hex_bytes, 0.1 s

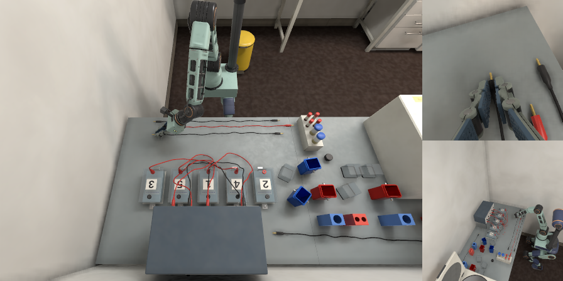R -276 867 465, -71 70 0, -1 0 100, 10. Base. Camera 889, 0 90 44, 100 0 0

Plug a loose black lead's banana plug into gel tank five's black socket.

800800800800800800FFD800800800
